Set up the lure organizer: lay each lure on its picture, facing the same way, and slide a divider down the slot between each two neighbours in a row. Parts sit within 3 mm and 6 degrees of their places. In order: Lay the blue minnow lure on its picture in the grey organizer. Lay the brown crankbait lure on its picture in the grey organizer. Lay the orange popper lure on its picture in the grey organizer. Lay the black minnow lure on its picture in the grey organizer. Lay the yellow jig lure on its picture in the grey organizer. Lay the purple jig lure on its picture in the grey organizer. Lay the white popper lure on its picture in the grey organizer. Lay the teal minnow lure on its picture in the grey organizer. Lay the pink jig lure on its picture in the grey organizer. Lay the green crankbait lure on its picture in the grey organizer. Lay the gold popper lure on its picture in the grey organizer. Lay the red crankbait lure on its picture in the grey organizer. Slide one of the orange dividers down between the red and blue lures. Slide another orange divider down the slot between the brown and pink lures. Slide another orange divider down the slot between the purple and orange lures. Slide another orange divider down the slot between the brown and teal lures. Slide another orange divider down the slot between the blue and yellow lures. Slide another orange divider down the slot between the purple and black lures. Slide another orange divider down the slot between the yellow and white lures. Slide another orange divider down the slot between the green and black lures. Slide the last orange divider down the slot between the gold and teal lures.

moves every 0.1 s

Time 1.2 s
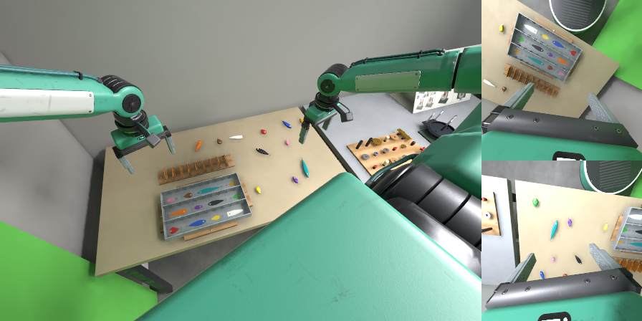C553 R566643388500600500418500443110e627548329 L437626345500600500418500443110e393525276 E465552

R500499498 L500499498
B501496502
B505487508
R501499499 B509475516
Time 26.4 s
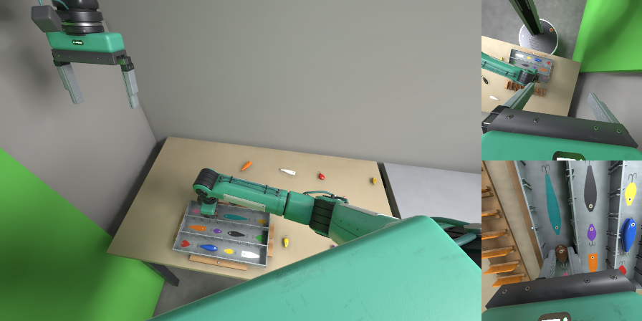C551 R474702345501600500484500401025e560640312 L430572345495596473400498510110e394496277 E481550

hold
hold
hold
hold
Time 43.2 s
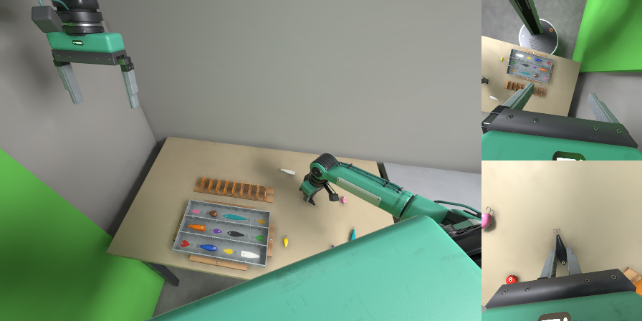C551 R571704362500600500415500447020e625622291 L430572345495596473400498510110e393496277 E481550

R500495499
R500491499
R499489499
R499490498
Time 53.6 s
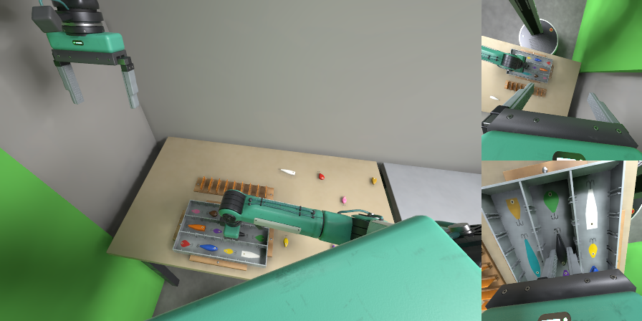C551 R495703325501600499484500401020e583643300 L430572345495596473400498510110e394496278 E481550

hold
R500500500
R500502500
hold
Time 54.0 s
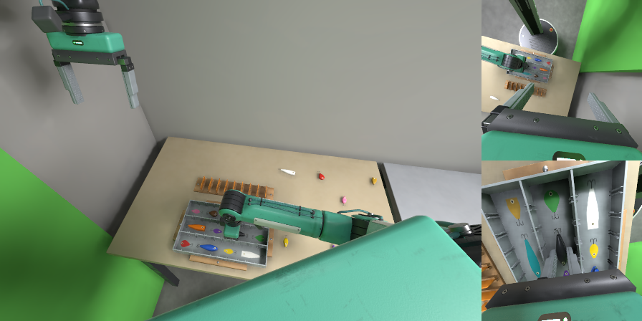C551 R495703325501600499483500401020e583643300 L430572345495596473400498510110e394496278 E481550

R500501499500500500510
R500500499500500500506
hold
hold
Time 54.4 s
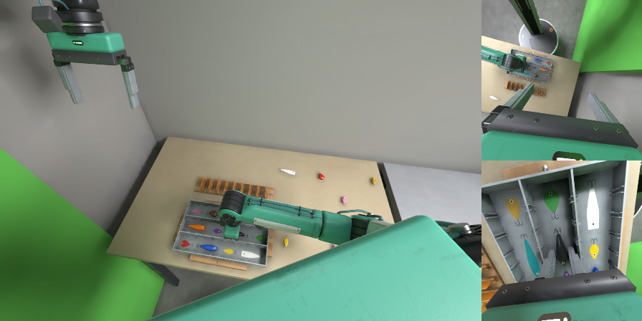C551 R495704325501600499483499401026e583643300 L430572345495596473400498510110e394496278 E481550

R500498499
R500493499
R501486499
R502480499501499500500
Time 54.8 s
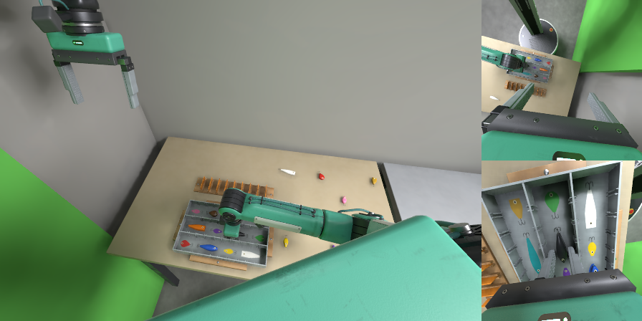C551 R495700325501600500484500401026e584643300 L430572345495596473400498510110e394496278 E481550

R503477499501497500500
R509482497500490500500
R518488496499482500500
R530494495500471500500
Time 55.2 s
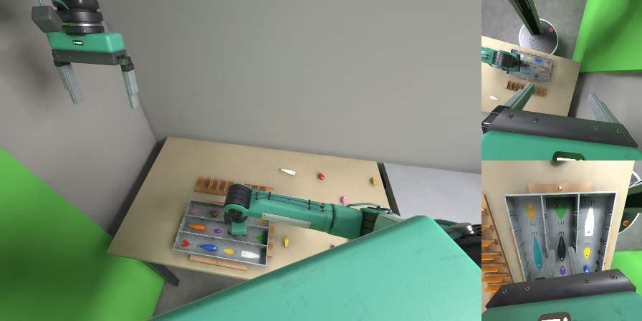C551 R501693324501600500504500400026e589640303 L430572345495596473400498510110e394496278 E481550

R540497493500460500509
R548500491499454500500
R552500491499450500500
R552501491500448500500
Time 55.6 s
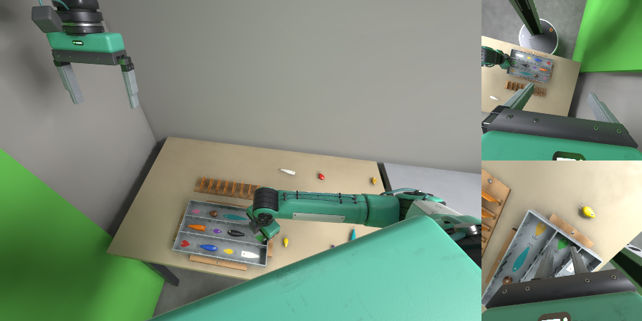C551 R523693321501600500574499432035e613622307 L430572345495596473400498510110e394496277 E481550

R550503490500449500500
R544507491500455500500
R537510493500462500500
R526511495500473499500
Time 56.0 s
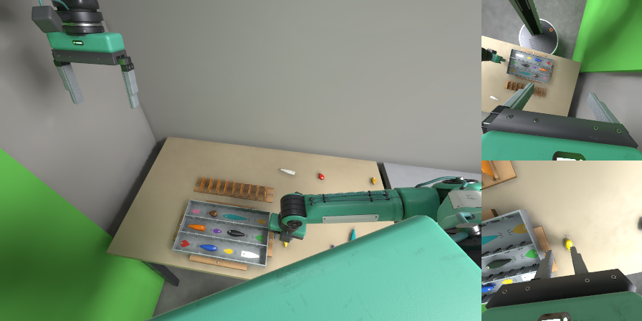C551 R539697318501600500598499478035e624612306 L430572345495596473400498510110e394496278 E481550

R516509497500484499500
R506506498500493500500
R501503498500498500500
hold
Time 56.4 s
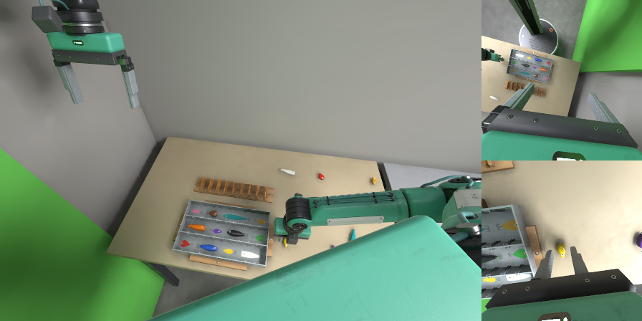C551 R541699317501600500599499488035e626609305 L430572345495596473400498510110e394496278 E481550

hold
hold
hold
hold
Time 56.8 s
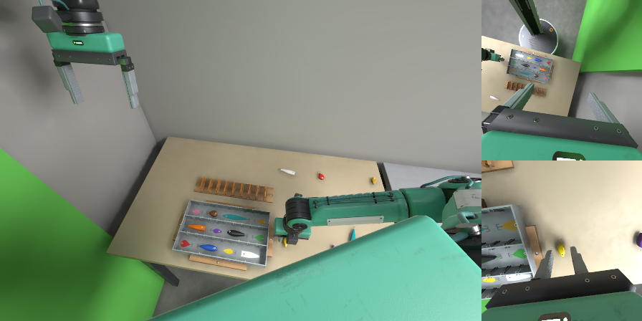C551 R541699317501600500599499488035e626609305 L430572345495596473400498510110e394496278 E481550

R499499499
hold
R499499499
hold
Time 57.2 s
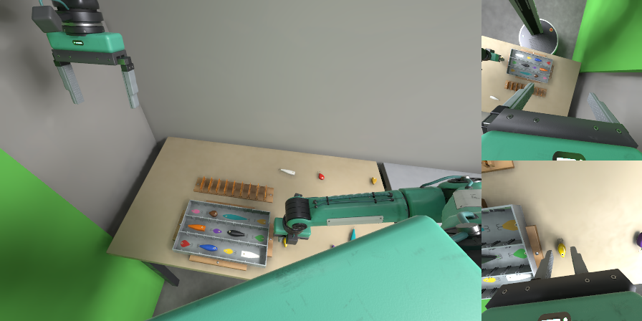C551 R541699317501600500599499488035e626610305 L430572345495596473400498510110e394496278 E481550

hold
R499503499500499500500
R499507499
R500509499500499500500
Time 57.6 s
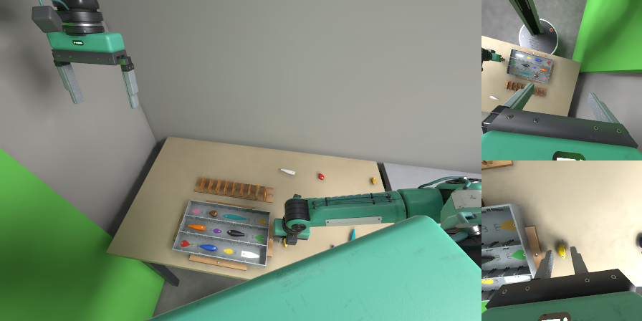C551 R541701318501600500599499489035e625610305 L430572345495596473400498510110e394496278 E481550

R500509499
R499507499
R500504499
R500501499
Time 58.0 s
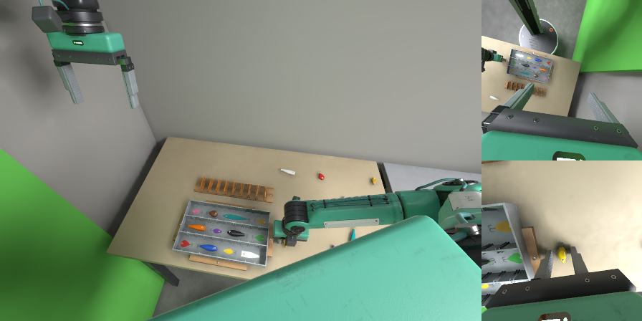C551 R541704317501600500599499489035e624612305 L430572345495596473400498510110e394496278 E481550

hold
R499499499500500501480
hold
hold
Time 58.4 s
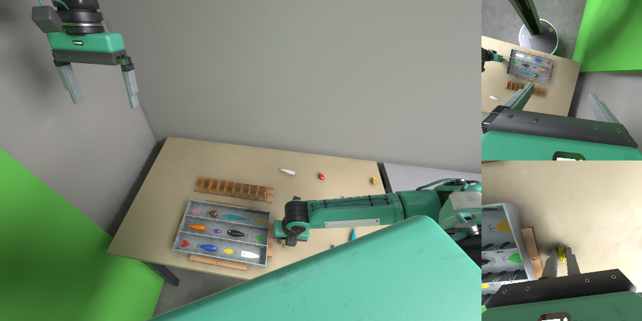C551 R541704318500600500599500490017e625611305 L430572345495596473400498510110e394496278 E481550

hold
hold
R499495499
R500491499
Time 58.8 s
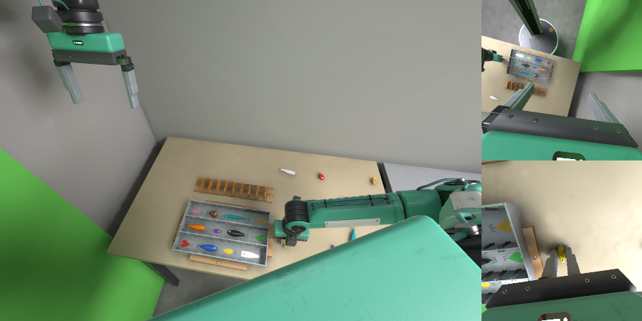C551 R541703318500600500599500490017e625611305 L430572345495596473400498510110e394496278 E481550

R500490499
R500491499
R499493498
hold
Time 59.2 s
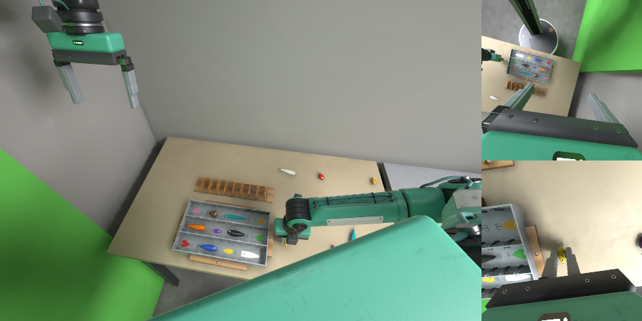C551 R541700317500600500599500489017e626610305 L430572345495596473400498510110e394496278 E481550

hold
hold
R498493499500501499500
R494487498500504499500
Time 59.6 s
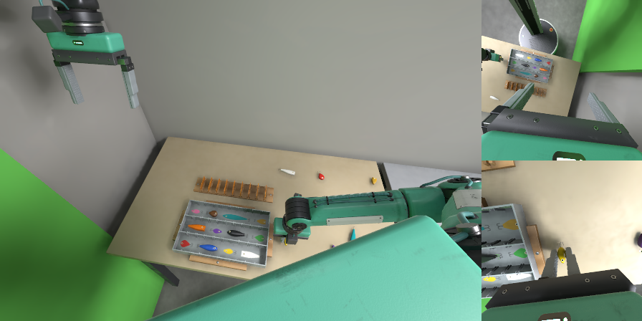C551 R541698317501600500599499488017e625610305 L430572345495596473400498510110e394496278 E481550

R485482497501512500500
R476482495501521500500
R465486494500531500500
R456493492500539500500
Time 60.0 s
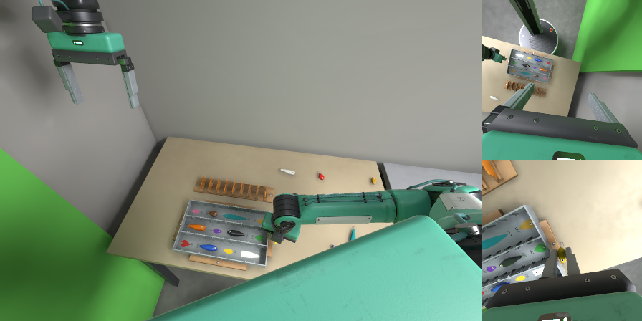C551 R529692316501600500589500454017e620615306 L430572345495596473401498510110e394496278 E481550

R451497491500544500500
R449499490500546500500
R448499490500547500500
R448499490500547500500
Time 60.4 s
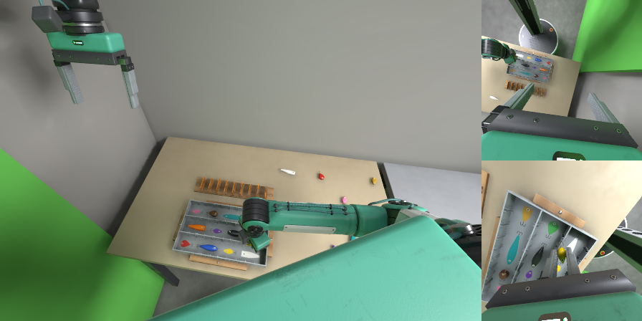C551 R507692312501600499540499408017e602633303 L430572345495596473400498510110e394496278 E481550

R452499491500543499500
R459501492500538499500
R470505495501528500500
R481511496501518500500
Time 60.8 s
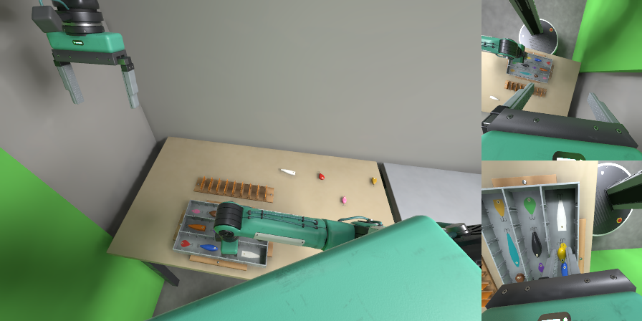C551 R492694310501600499492500400017e584645296 L430572345495596473400498510110e394496278 E481550

R490515498501510500500
R497516499
R500515498
R501511499
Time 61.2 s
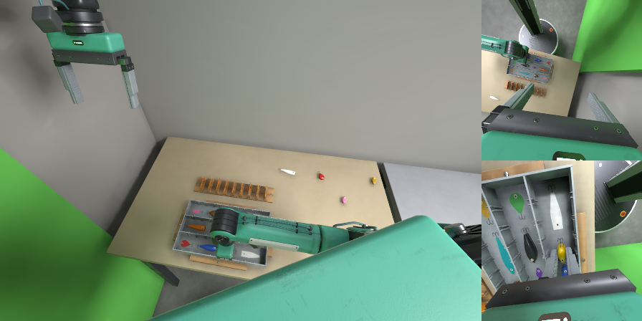C551 R490701309501600500486500401017e580648293 L430572345495596473400498510110e394496278 E481550

R500507499
R500503499
hold
hold
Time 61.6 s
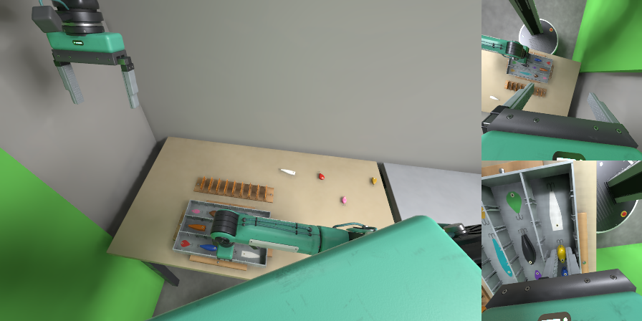C551 R490702310501600500486500401017e581648293 L430572345495596473400498510110e394496278 E481550

hold
hold
R501499500
hold
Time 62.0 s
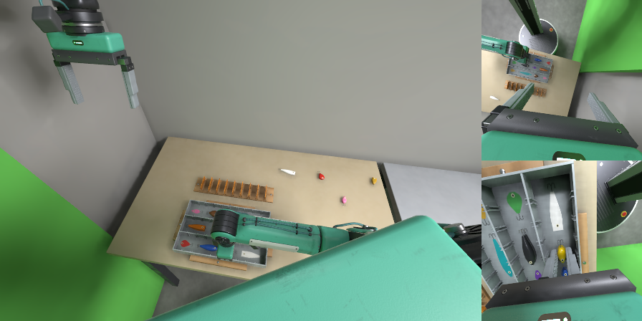C551 R490702310501600500486500401017e581648293 L430572345495596473400498510110e394496278 E481550

hold
hold
hold
hold
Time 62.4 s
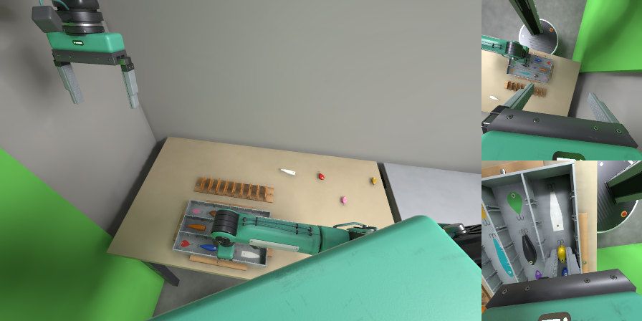C551 R490702310501600500486500401017e581648293 L430572345495596473400498510110e394496278 E481550

hold
R500501499
R501503499500500501500
R501503499
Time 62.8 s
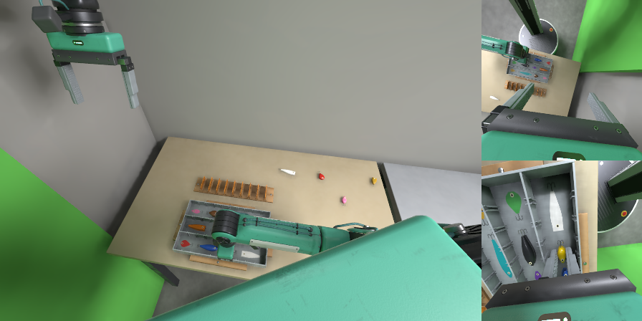C551 R490703310500600500486500401017e581648293 L430572345495596473400498510110e394496278 E481550

R501502499500500500506
hold
hold
R500499499
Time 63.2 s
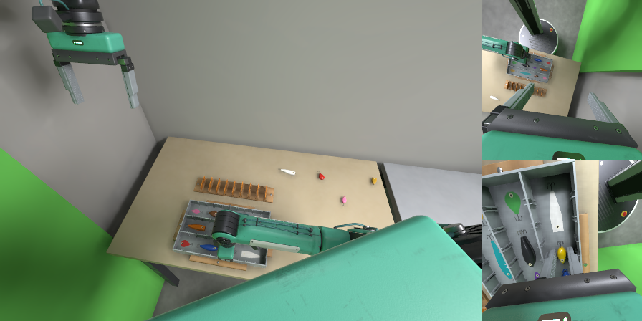C551 R490704310501600500486500401023e581648293 L430572345495596473400498510110e394496278 E481550

R500498499
R500493499
R500487499
R501480499
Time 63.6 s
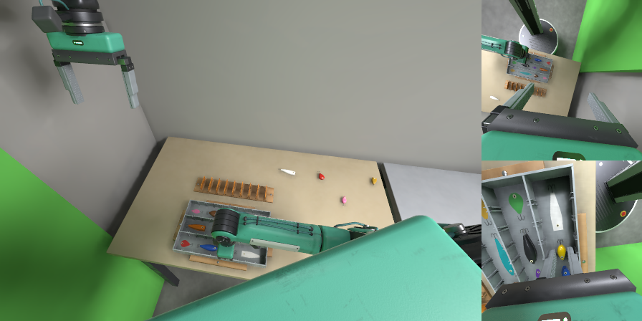C551 R490700310501600500486500401023e581648293 L430572345495596473400498510110e394496278 E481550

R504477499500498500500
R512482499500494500500
R521489499500489500500
R535495499500481500500
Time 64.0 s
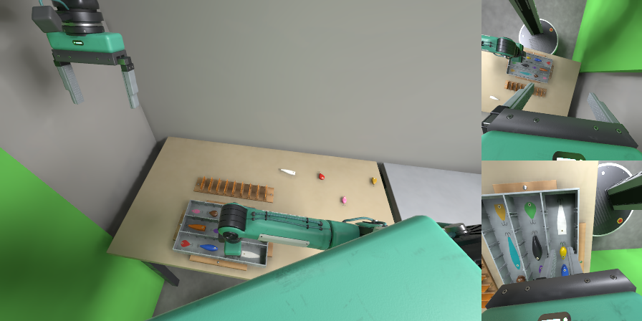C551 R497693310500600500498500400023e586645295 L430572345495596473400498510110e394496278 E481550

R547498499500474500512
R555499499500470500500
R558499499499468500500
R561500499499466500500
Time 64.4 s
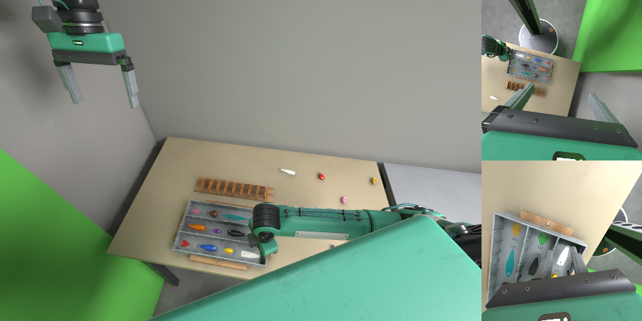C551 R520693309500600500542499409035e608632299 L430572345495596473400498510110e394496278 E481550

R561500499500466500500
R561499499500466500500
R560499498500467500500
R560499498500467500500
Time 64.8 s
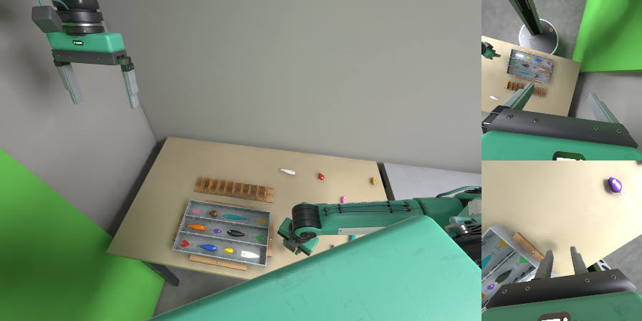C551 R546693309500600500581500441035e630610298 L430572345495596473400498510110e394496278 E481550

R560500499500466500500
R560500499500466500500
R558502498500468499500
R553506499500470499500
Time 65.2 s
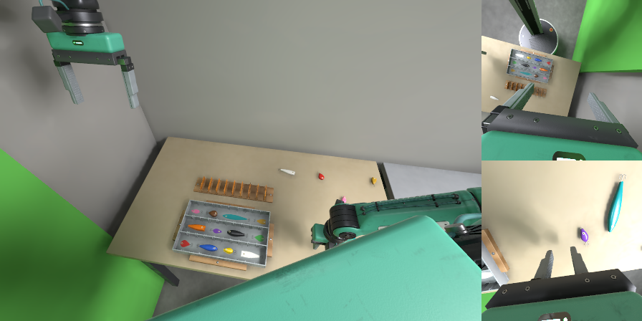C551 R572694309501600500599499486035e644587294 L430572345495596473400498510110e393496278 E481550

R543510499500475500500
R530510499500483500500
R519509499500489500500
R509506499500494500500
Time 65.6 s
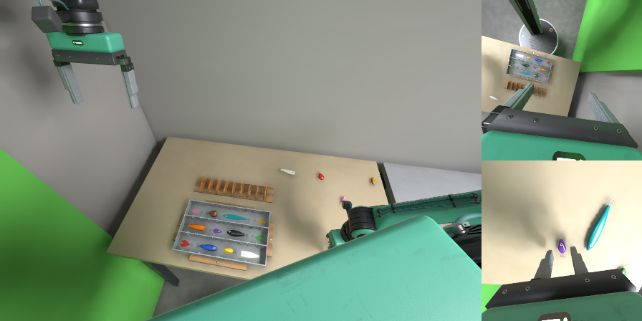C551 R584698309501600499600499510035e647578291 L430572345495596473400498510110e393496278 E481550

hold
R499500498
hold
hold
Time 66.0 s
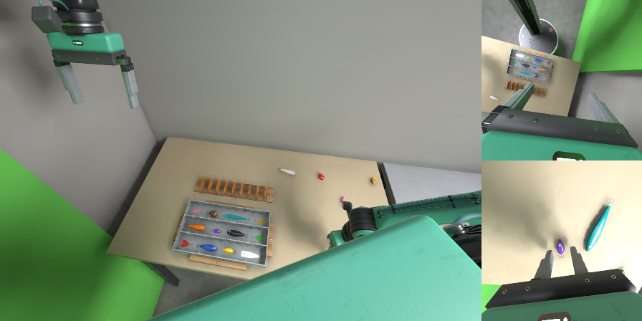C551 R584699309501600500599499510035e647579291 L430572345495596473400498510110e393496278 E481550

hold
hold
hold
R498499499
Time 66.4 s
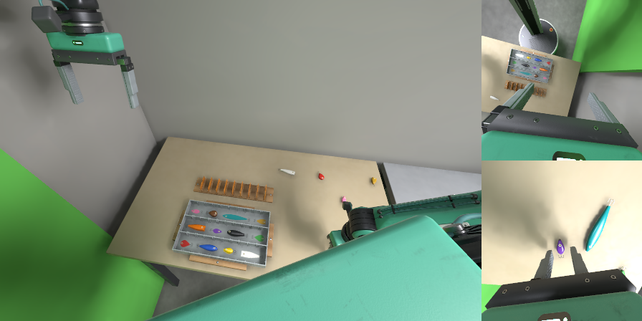C551 R584699309501600500599499510035e647579291 L430572345495596473400498510110e393496278 E481550

hold
hold
hold
R499503499501504500500
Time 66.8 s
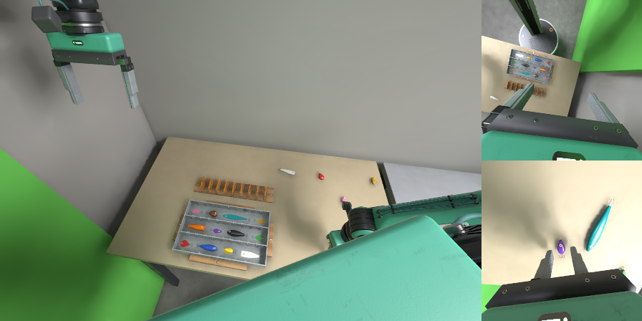C551 R584699309501600500600499510035e647579291 L430572345495596473400498510110e393496278 E481550

R498507499501508500500
R498509499501507500500
R499509500501504500500
R499507499
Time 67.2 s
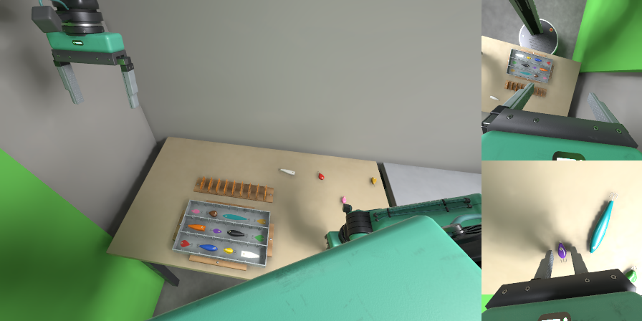C551 R583703309500600501600500501035e646582291 L430572345495596473400498510110e393496278 E481550

R499504499
R500501499
hold
R500499499500500500480
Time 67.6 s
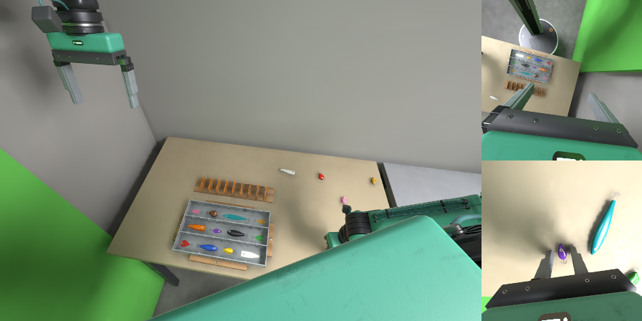C551 R583704309500600501600500501035e646583291 L430572345495596473401498510110e393496278 E481550

hold
hold
hold
hold
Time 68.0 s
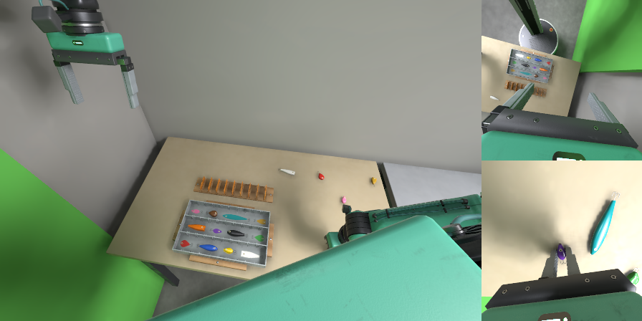C551 R583704309500600501600500501017e646583291 L430572345495596473400498510110e393496278 E481550

R499495499
R499491498
R500489499
R500490499
